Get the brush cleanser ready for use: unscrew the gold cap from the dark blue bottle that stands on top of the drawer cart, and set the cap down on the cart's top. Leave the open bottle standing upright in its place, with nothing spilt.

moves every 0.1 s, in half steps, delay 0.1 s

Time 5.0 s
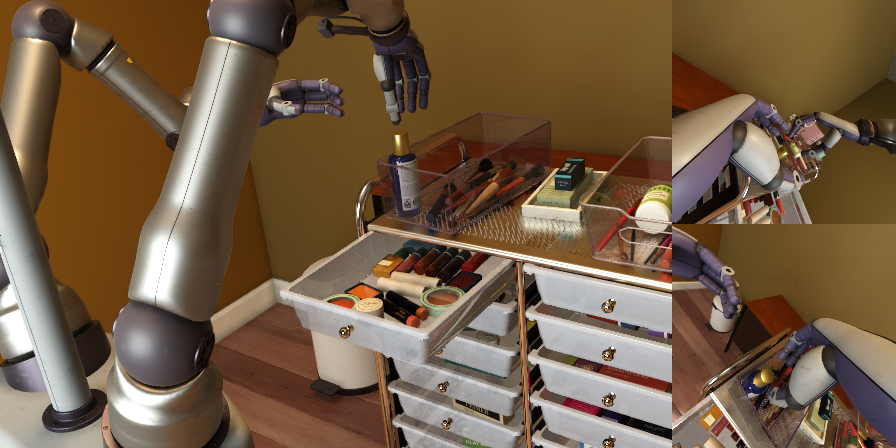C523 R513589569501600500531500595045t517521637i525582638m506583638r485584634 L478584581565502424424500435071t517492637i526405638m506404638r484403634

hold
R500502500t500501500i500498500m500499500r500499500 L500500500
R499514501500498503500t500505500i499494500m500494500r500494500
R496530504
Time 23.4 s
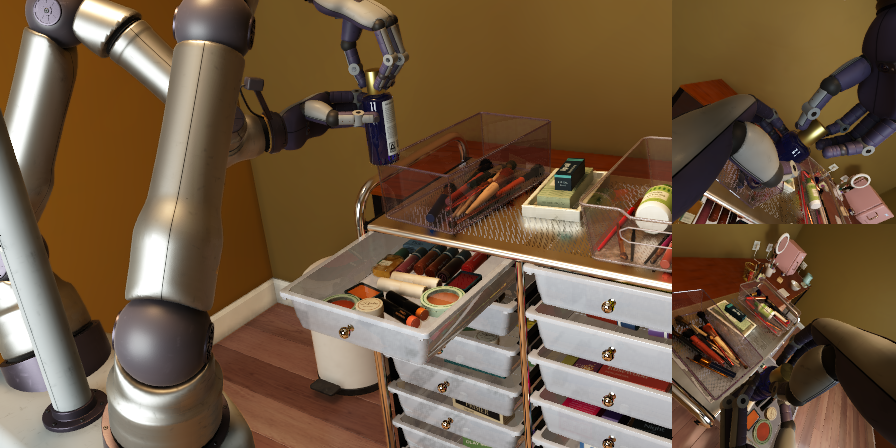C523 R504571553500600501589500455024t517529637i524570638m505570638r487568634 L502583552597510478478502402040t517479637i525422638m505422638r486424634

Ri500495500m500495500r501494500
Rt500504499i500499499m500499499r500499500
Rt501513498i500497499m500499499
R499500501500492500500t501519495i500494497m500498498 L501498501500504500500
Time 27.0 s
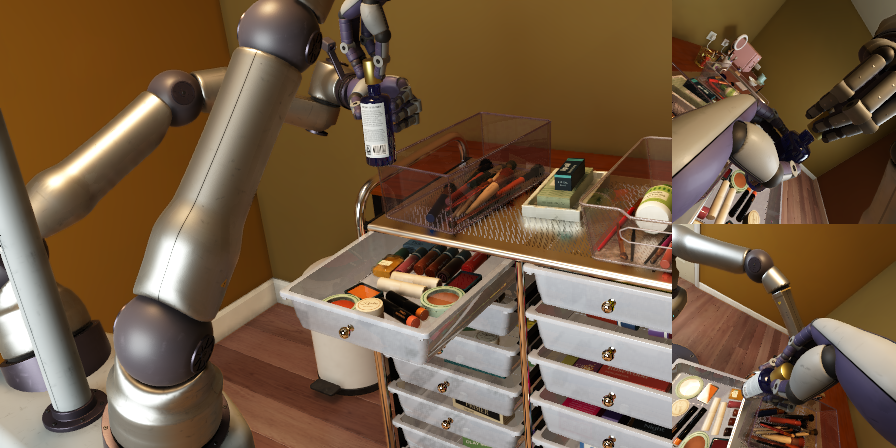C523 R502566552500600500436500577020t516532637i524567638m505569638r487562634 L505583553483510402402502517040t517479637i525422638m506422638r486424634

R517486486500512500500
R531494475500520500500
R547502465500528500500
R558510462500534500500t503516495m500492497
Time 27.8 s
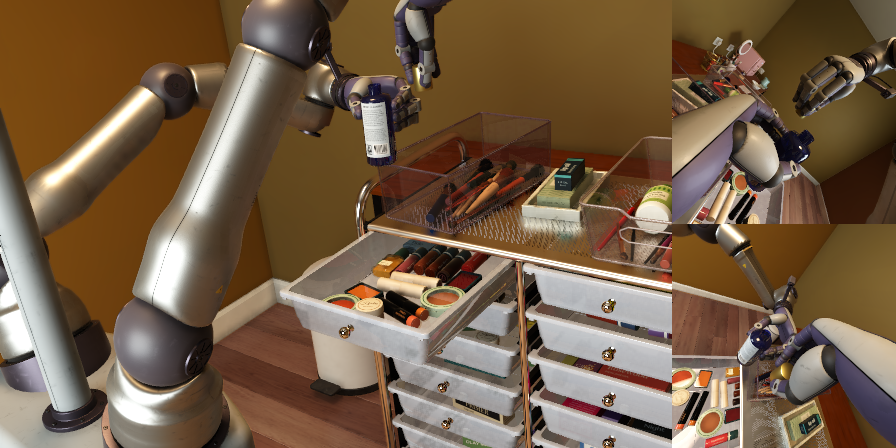C523 R523570541499600500474500596019t517532637i524567638m506568638r487562634 L505583553489509401401502511040t517479637i525422638m505422638r486424634

R567568496501546499500 L492498500500472497500t505445476i498530489r500507498
R568572498501546499500 L492498500501468499500
R562574498500546497500 L492498500501466499500
R557578498500548497500 L493500499500464500500
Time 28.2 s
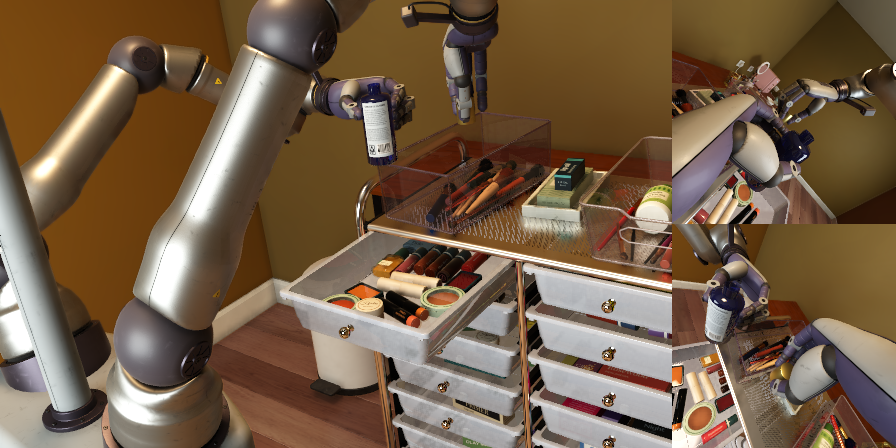C523 R537585540499600500508500600019t517532636i524567638m506568638r487562634 L504583553511509401401504489040t517479637i525422638m505422638r486424634

R544582499500546497500 L494500497500464500500
R533590499500544497500 L492500497501464499500r499506498
R516592502501528499500 L492498497501466499500r499506498
R504596501501512499500t501516496 L494498497499468499500
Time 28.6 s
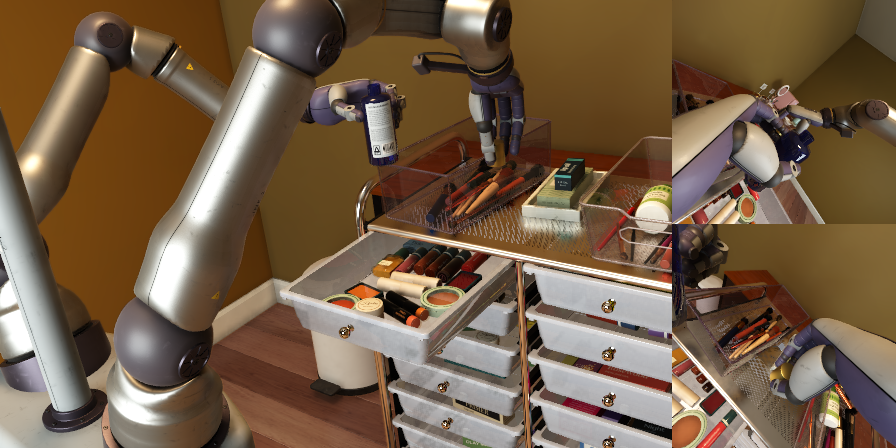C523 R546604540499600500540501592019t517532636i524567638m506568638r487562634 L503583553538509408407505463040t517479637i525422638m505422638r486424634

R500594500 L497500497499472499500r499505499
R499586501 L496500499500476500500
R500570500 L496498499500482500500
R499550501 L499498499500488500500
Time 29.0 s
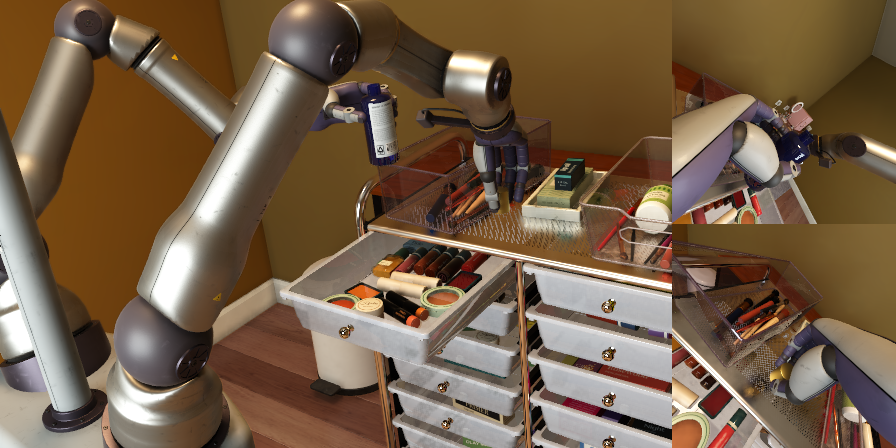C523 R546621540499600500542500591019t517532637i524567638m505568638r487562634 L503583553554508416416505446040t517479637i525422638m505422638r486423633

R499524501 L500500500500494500500r499505499
R500508500 L500500500r499505499
L500498500r499505499
Lr499505499
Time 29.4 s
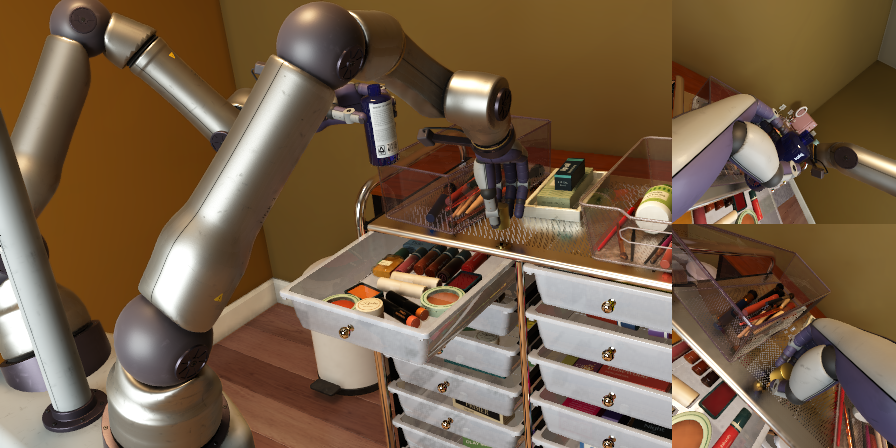C523 R546628540500600500542500591019t517532637i524567638m505568638r487562634 L503583553559508419419505441040t517479637i525422638m506422638r486423633

R500500500 Lr499505499
R500504500 Lr499505499
R499508499 Lr499505499
R499510499 Lt505445475r499505499
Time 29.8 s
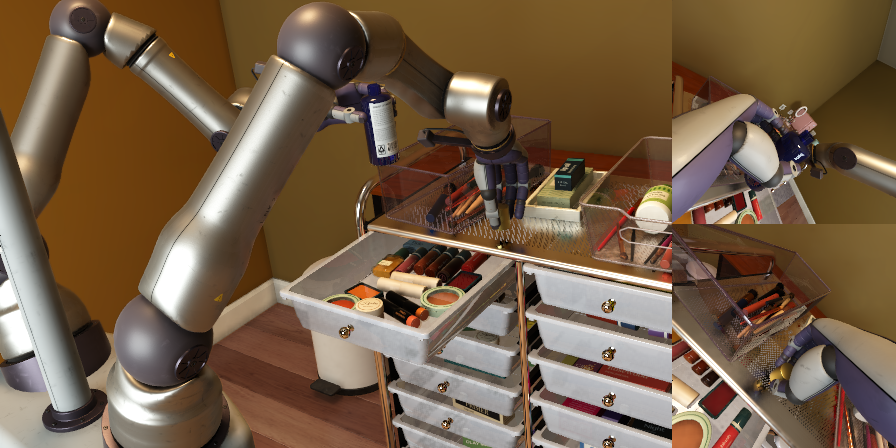C523 R546629540500600500542500591019t517532637i524567638m506568638r487562634 L503583553559508419419505442040t517479637i525422638m506422638r486423633

R497510500 Lr499505499
R499512501 Lr499505499
R500512500 Lr499505499
R500510500 Lr499505499
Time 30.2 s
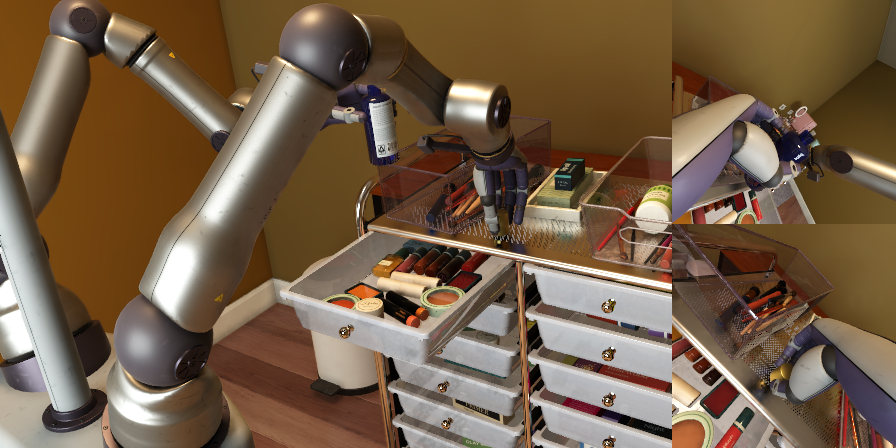C523 R546631540500600500542500591019t517532637i524567638m505568638r487562634 L503583553559508419419505442040t517479637i525422638m505422638r486423633

R500510500 Lr499505499
R500500500 L500500500r499505499
Lr499505499
Lr499505499
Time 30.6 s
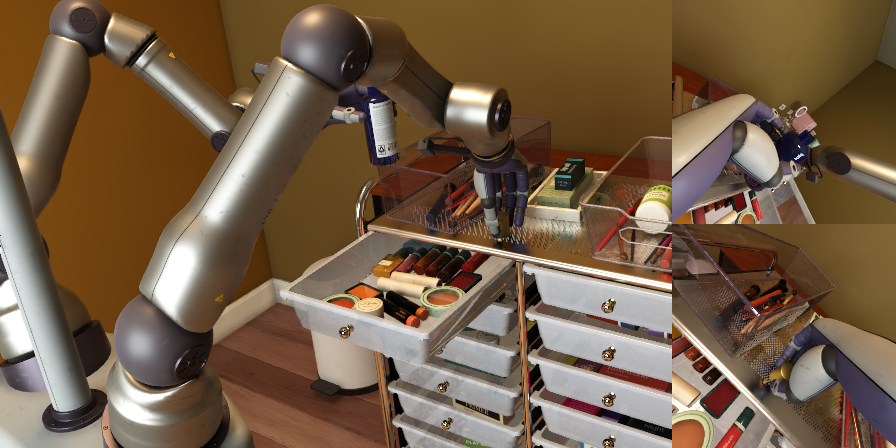C523 R546632540500600500542500591019t517532637i524567638m506568638r487562634 L503583553559508419419505442040t517479637i525422638m505422638r486423633

Lr499505499
Lr499505499
Lr499505499
Rt500516496i499491497m500494498 Lr499505499
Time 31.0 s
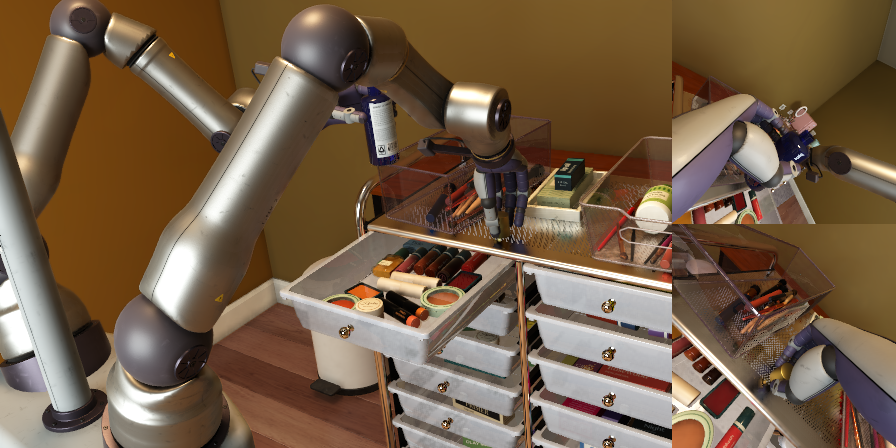C523 R546632540500600500542500591019t517531637i524567638m506568638r487562634 L503583553559508419419505442040t517479637i525422638m505422638r486423633

Rt500508498i500496499m500497499 Lr499505499
Rt501500500i500501500m500500499 Lr499505499
Rt501499500m500501500r500501500 Lr499505499
Rt500498500i500501500m500501500r500502500 Lr499505499
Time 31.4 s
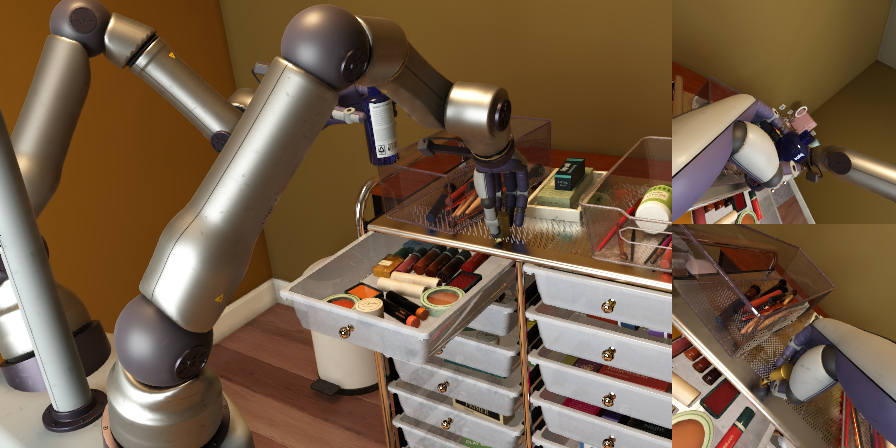C523 R546632540500600500542500591021t517531637i524568638m505569638r487562634 L503583553559508419419505442040t517479637i525422638m505422638r486423633

Rt500498500i500502500m500502500r500503500 Lr499505499
Rt500497500i500503500m500503500r500504500 Lr499505499
Rt500495500i501508500m500507500r499511500 Lr499505499
Rt500497500r499511500 Lt506445475r499505499
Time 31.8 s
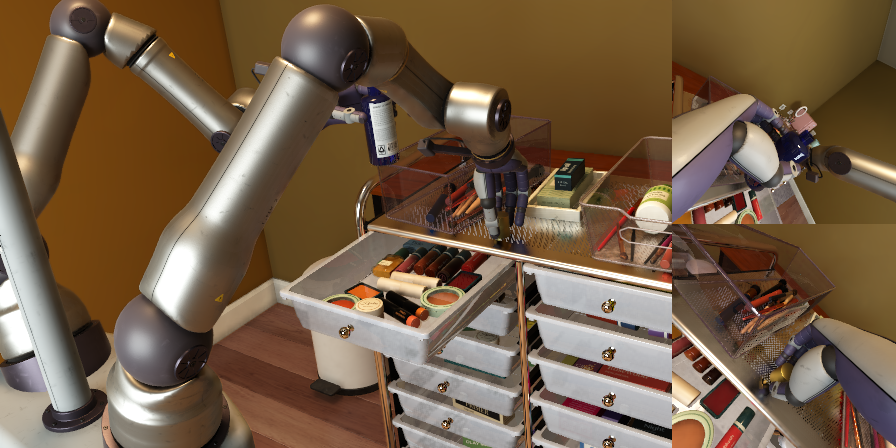C523 R546632540500600500542500591027t517528637i524571638m505572638r487566634 L503583553559508419419505442040t517479637i525422638m505422638r486423633

Rr499510500 Lr499505499
Lr499505499
Lr499505499
Rt500501500 Lr499505499
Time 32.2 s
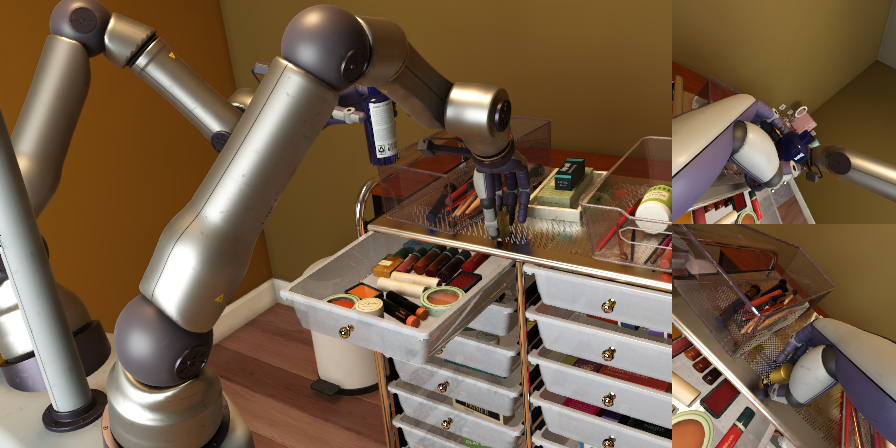C523 R546632540500600500542500591035t517525637i525577638m505577638r486578634 L503583553559508419419505442040t517479637i525422638m505422638r486423633

Rr500500499 Lr499505499
Lr499505499
Lr499505499
Lr499505499
Lr499505499
R500482500t500497500i500503500m500503500r500503500 Lr499505499
R500456500 Lr499505499
R500426500 Lr499505499
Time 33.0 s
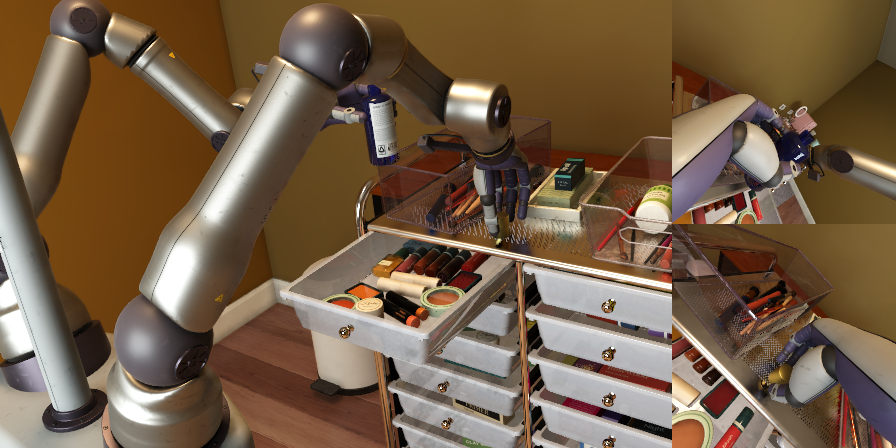C523 R546629540500600500542500591037t517525637i525578638m505579638r486580633 L503583553559508419419505442040t517479637i525422638m506422638r486423633

R500406500 Lr499505499
R497394500500496500500 Lr499505499
R496394501500490500500 Lr499505499
R487394504499486499500 Lr499505499
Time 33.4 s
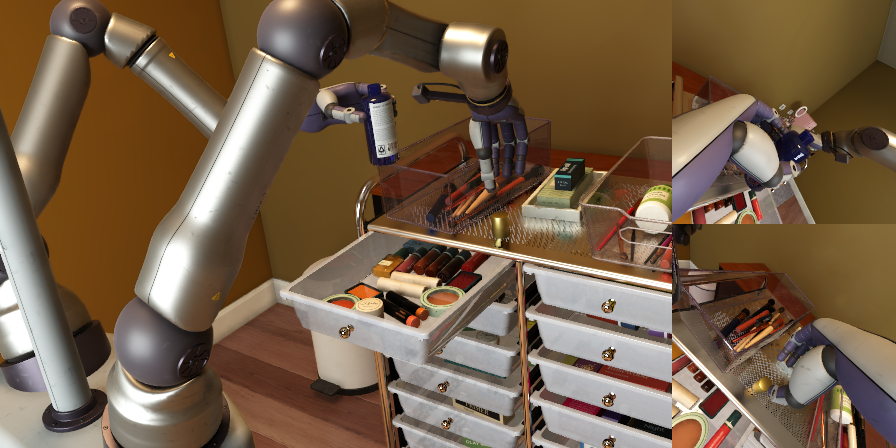C523 R546609540500600500540500592040t517523637i525580638m505580638r486581633 L503583553559508419419505442040t517479637i525422638m505422638r486423633

R476396507499484499500 Lr499505499
R463402511499482499500 Lr499505499
R455408514499482499500 Lr499505499
R445410518499484499500 Lr499505499
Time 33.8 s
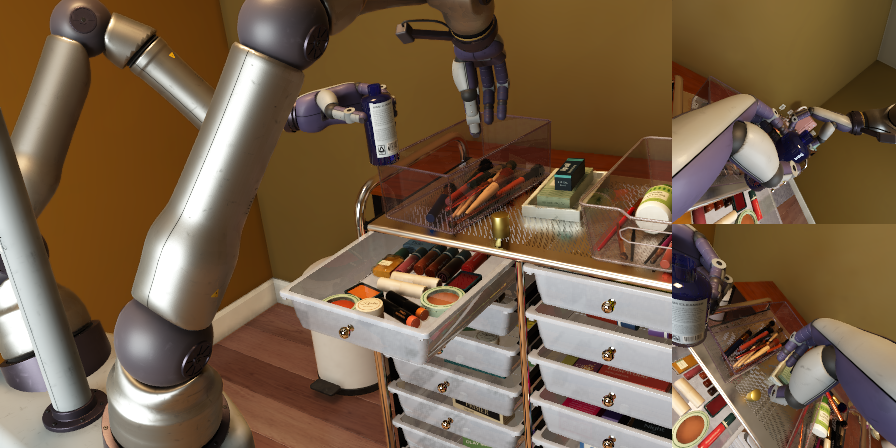C523 R539587542502600500528500596040t517523637i525580638m505580638r486581633 L503583553559508419419505442040t517479637i525422638m505422638r486423633

R438416519499484499500 Lr499505499
R429428522500482500500 Lr499505499
R419440523500482500500 Lr499505499
R411456526499484499500 Lr499505499
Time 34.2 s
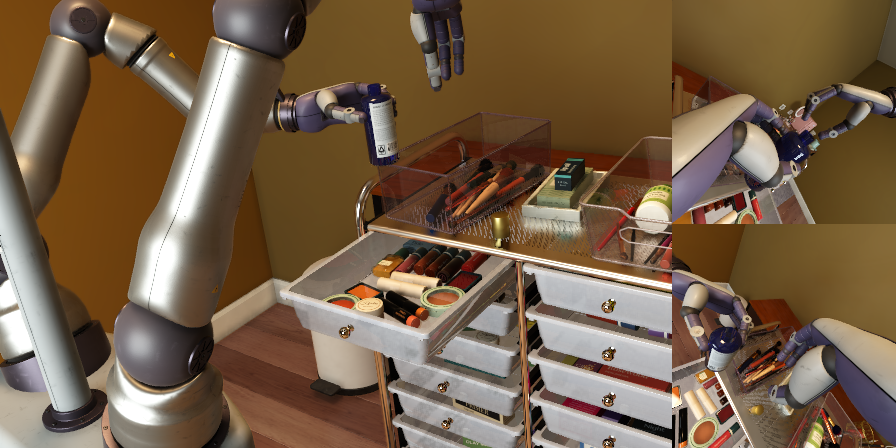C523 R527571545503600500517500599040t517523637i525580638m506580638r486581633 L503583553559508419419505442040t517479637i525422638m506422638r486423633

R408470526499488499500 Lr499505499
R418486525500492500500 Lr499505499
R435496519 Lr499505499
R459500512 Lr499505499
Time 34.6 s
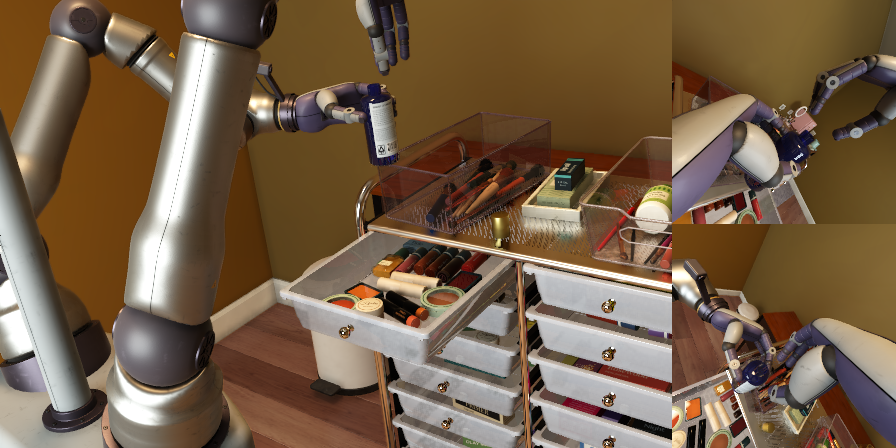C523 R506564551504600499507501600040t517523637i525580638m506580638r486581633 L503583553559508419419505442040t517479637i525422638m506422638r486423633

R483500506 Lr499505499
Lr499505499
Lr499505499
Rt500502500i500499500m500499500 Lr499505499
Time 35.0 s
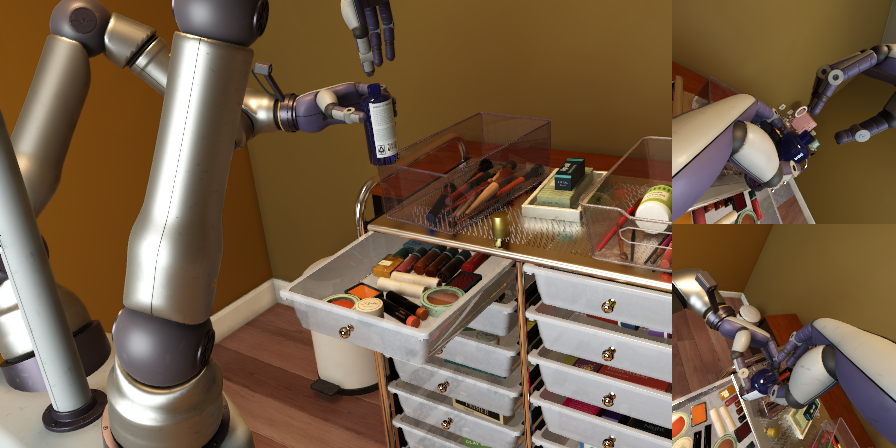C523 R502564552504600499507500600040t517523637i525580638m506580638r486581633 L503583553559508419419505442040t517479637i525422638m505422638r486423633

R500514500t500506500i499494500m500494500r500496500 Lr499504500
R499534501501498501500 Lr499504500
R499542501t500505500i499494500m500494500r500496500 Lr499505499
R500542500t500504500i499494500m500494500r500496500 Lr499506499
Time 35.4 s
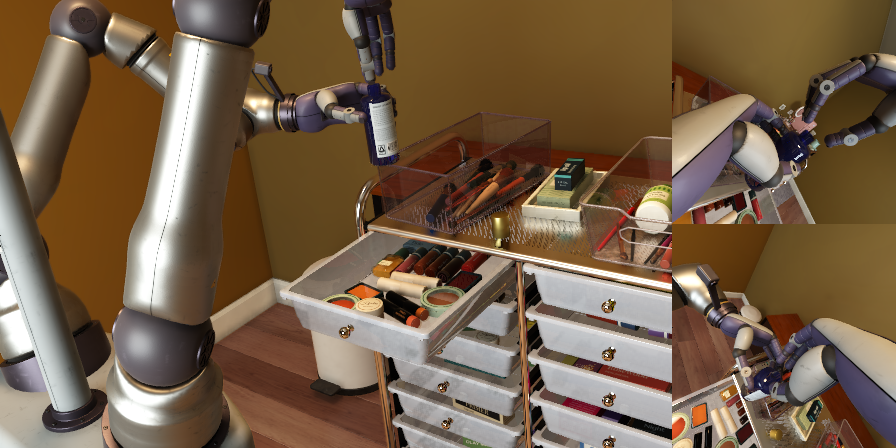C523 R502568553503600500507500600030t517528637i525575638m506575638r486578633 L503583553559508419419505442040t517479637i525422638m506422638r486423634

R500530500501500499500t500504500i499494500m500494500r500496500 Lr499506499
Rt500504500i499494500m500494500r500496500 Lr499505499
Rt500504500i499494500m500494500r500496500 Lr499505499
Rt499505500i499494500m500494500r500496500 Lr499505499
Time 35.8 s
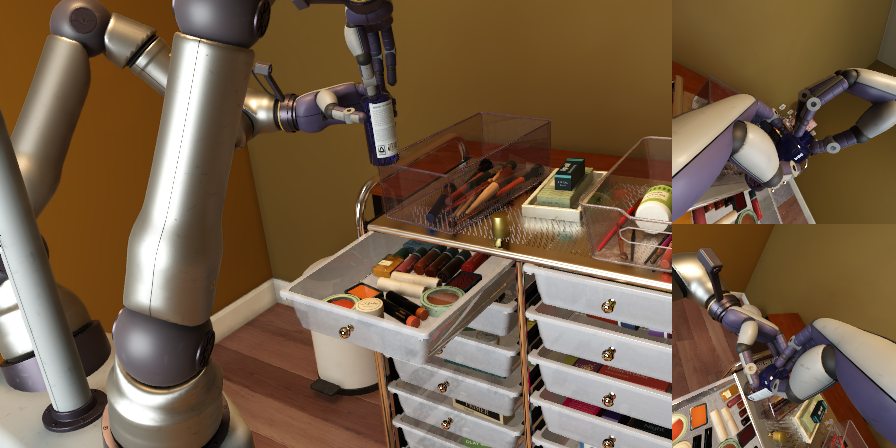C523 R502573553504600501507499600019t517532637i524567638m505568638r486573633 L503583553559508419419505442040t517479637i525422638m506422638r486423634

Rt499500500i499494500m500494500r500496500 Li498530489r499505499
Ri500499499m500493499r500496500 Lr499505499
Rt500504499i500497499m500498499r500495500 Li498530489r499505499
Rt501513497i500494498m500497498r501491500 Li498530489r499505499
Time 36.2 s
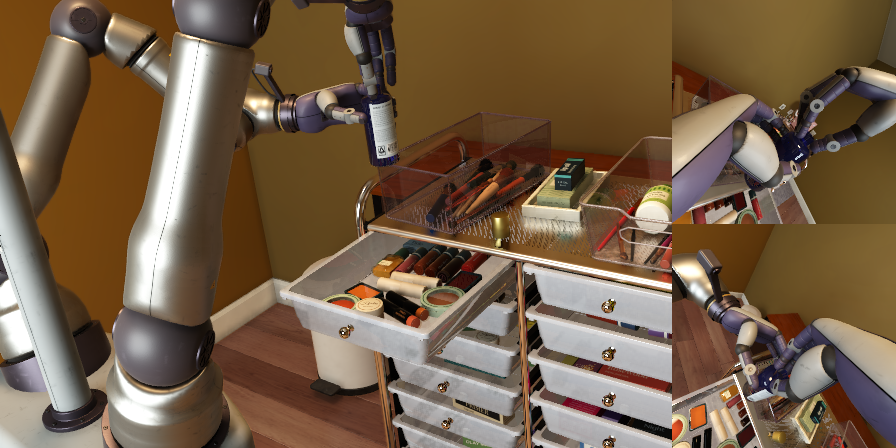C523 R502573553504600501507499600016t516531638i524564638m505564639r487568633 L503583553559508419419505442040t517479637i525422638m506422638r486423634

Rt502520494i499490497m500496497r501490500 Li498530489r499505499
Rt502522493i499488496m500493497 Li498530489r499505499
Li498530489r499505499
Rt501519494m500492497 Li498530489r499505499
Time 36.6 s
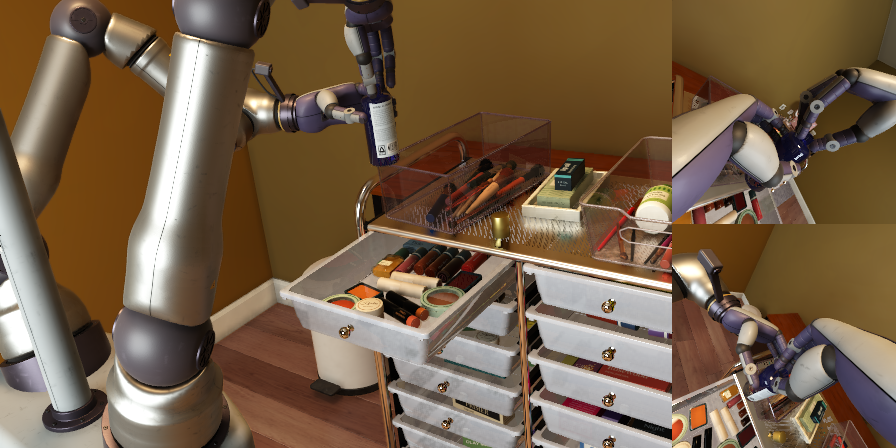C523 R502573553504600501507499600012t517535637i523563638m505565638r488558633 L503583553559508419419505442040t517479637i525422638m506422638r486423634

Lt505446477i498529489m500520491r499505499
Lt502473493i500514496m500510496r499502500
Lt500501500i500499500m500499500r500499500
hold
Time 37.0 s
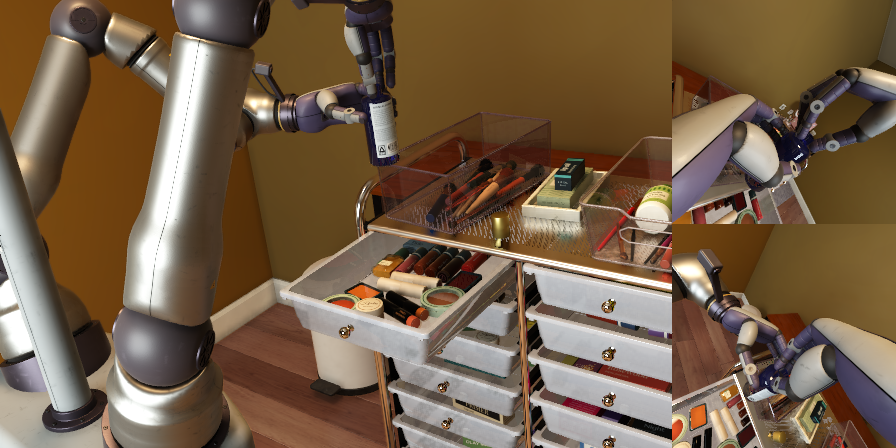C523 R502573553504600501507499600012t517535637i523563638m506565638r488557633 L503583553559508419419505442041t517480637i525422638m506422638r486423634

Lt500501500i500499500m500499500r500498500
Rt500517495i499490496m500494497 Lt500501500i500498500m500498500r500498500
Rt500514496i499491497 Lt501502500i500497500m500496500r500496500
Lt500506500i501491500m500492500r499492500
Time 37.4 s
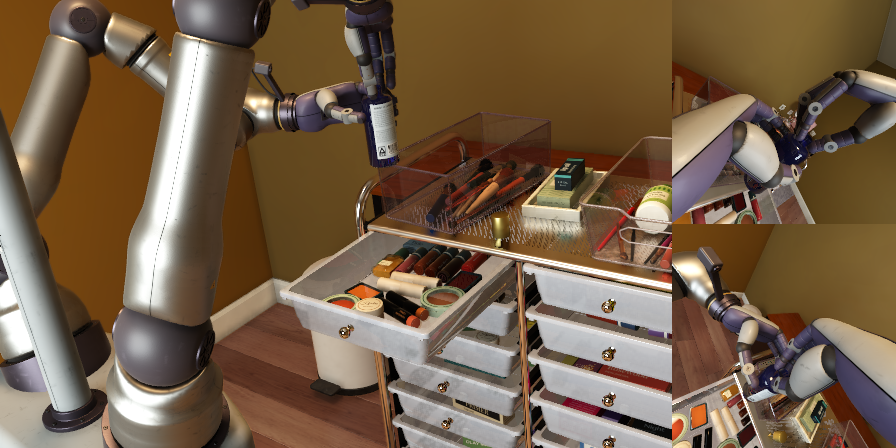C523 R502573553504600500507499600012t517535637i523562638m506565638r488557633 L503583553559508419419505442047t517483637i525419638m506420638r486421634

Ri499492497 Lt500508500i501488500m500488500r499487500
Lt500510500i501485500m500486500r499485500
Lt500506500i501492500m500491499r499490500
Li500498500m500496499
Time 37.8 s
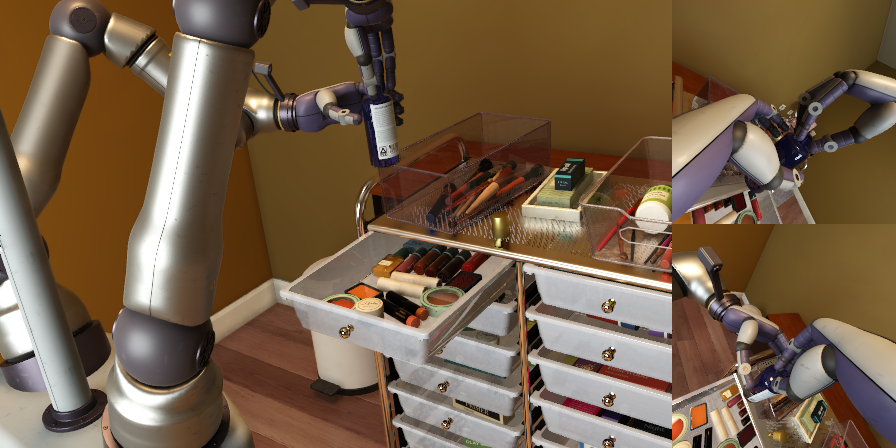C523 R502573553504600500507499600012t516535637i523563638m505565638r488557633 L503583553559508419419505442070t517492637i527405638m506406639r484406634

Li500501500
hold
Lt500499500
hold
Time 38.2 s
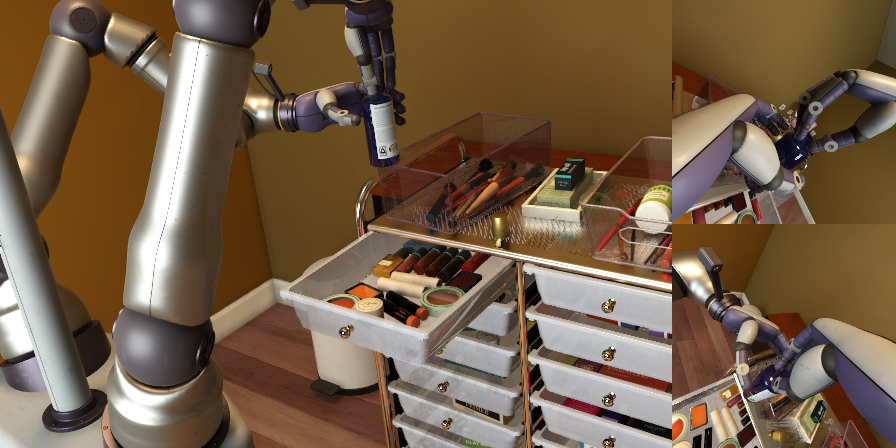C523 R502573553504600500507499600012t516535637i523563638m505565638r488557633 L503583553559508419419505442073t517494637i527404638m505404638r484404634

hold
L487498518
L473496538
L458494558
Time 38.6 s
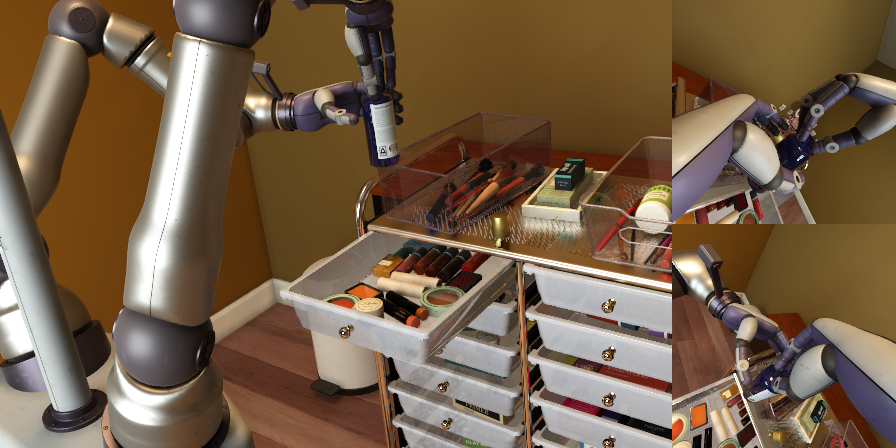C523 R502573553504600501507499600012t516535637i523563638m505565638r488557633 L502583554559508419419505442072t517493637i527404638m505404638r484404634

R501500501 L450494569
R510500513 L441492580
R521502524500500503500 L441492577
R529502538 L443492576
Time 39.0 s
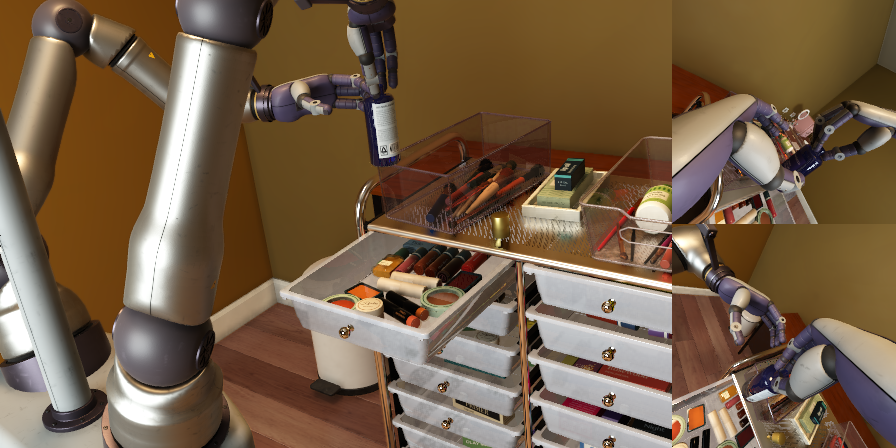C523 R503573554504600501507499600012t516535637i523563638m506565638r488557633 L492582569559508419419505441072t517493637i527404638m505404638r484404634

R535502547500500503500 L450494569
R535502544501500501500 L460494556
R532502538501500501500 L471496539
R525504534501500501500 L486498520
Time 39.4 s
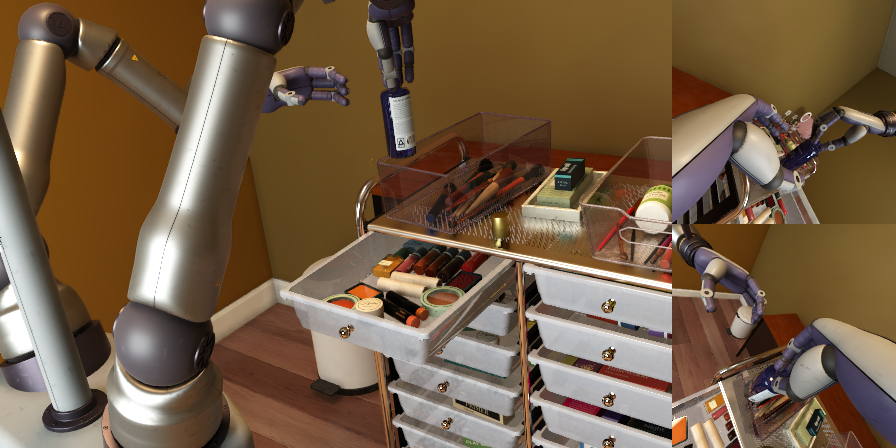C523 R511574564502600501506499600012t516535637i523563638m506565638r488557633 L480580584559508419419505442072t517493637i527404638m505404638r484404634

R521512533
R515524524
R508542517
R501558507
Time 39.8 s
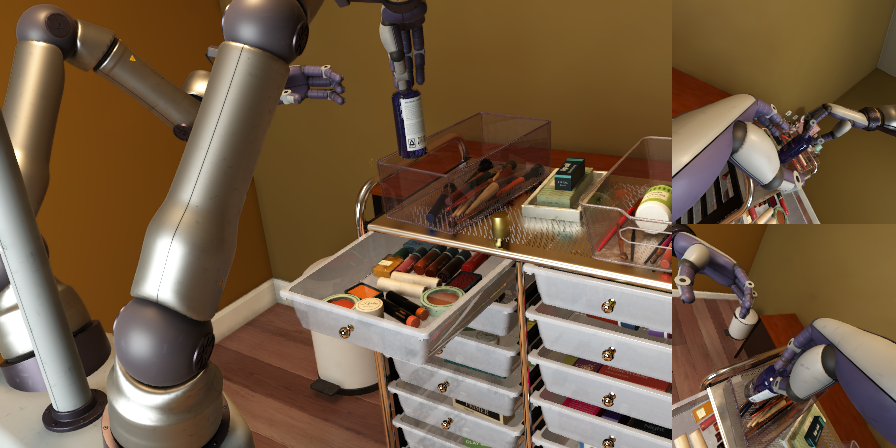C523 R515578570501600501506499600012t516535637i523563638m506565638r488557633 L479580586559508419419505442072t517493637i527404638m506404638r484404634

R496570501
R492568500
R490560501
R490544501
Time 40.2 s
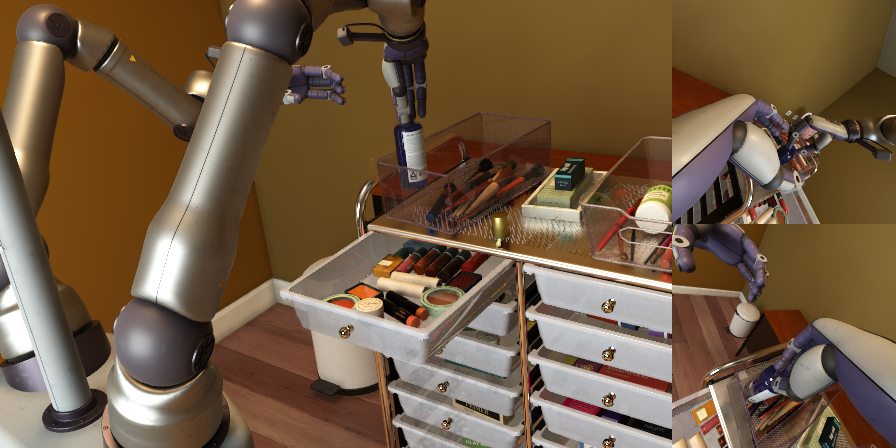C523 R514593571501600501507499600012t516535637i523563638m506565638r488557633 L479580586559508419419505442072t517493637i527404638m506404638r484404634

R492532500
R496516499
R500504500
hold
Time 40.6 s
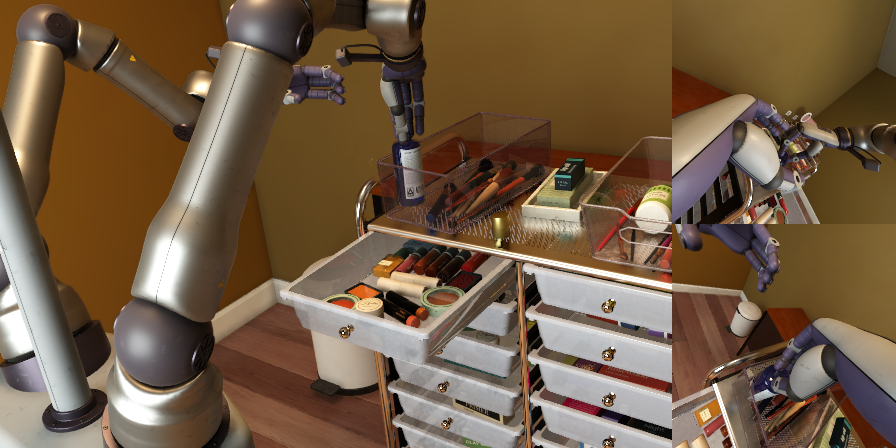C523 R513599571501600501507499600012t516535637i523563638m506565638r488557633 L479580586559508419419505442072t517493637i527404638m505404638r484404634

hold
hold
hold
hold
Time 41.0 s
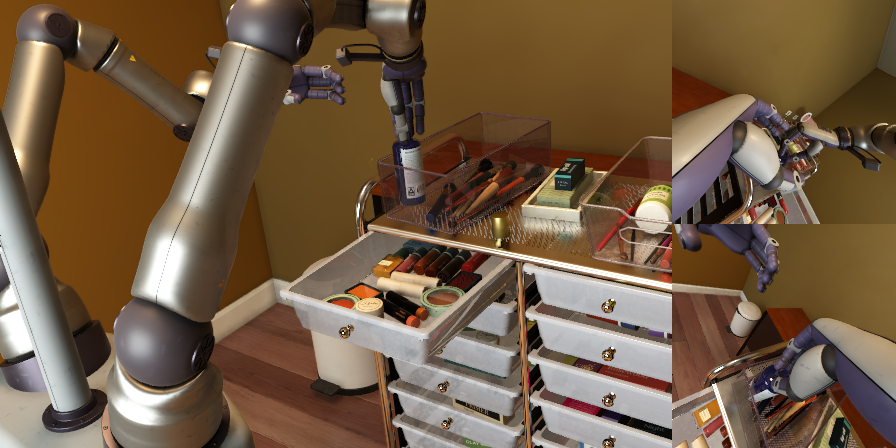C523 R513599571501600501507499600012t516535637i523563638m506565638r488557633 L479580586559508419419505442072t517493637i527404638m505404638r484404634

hold
hold
hold
hold
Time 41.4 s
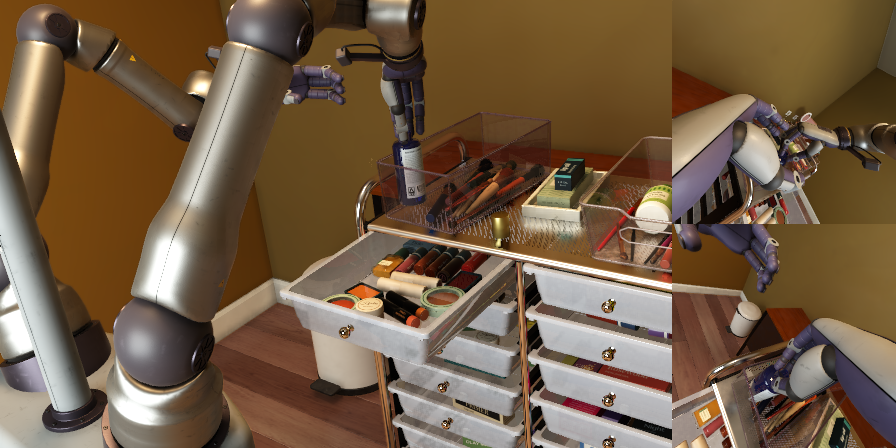C523 R513599571501600501507499600012t516535637i523563638m505565638r488557633 L479580586559508419419505442072t517493637i527404638m506404638r484404634

R500502500
R497506500
R494508500
R493508501501500499500
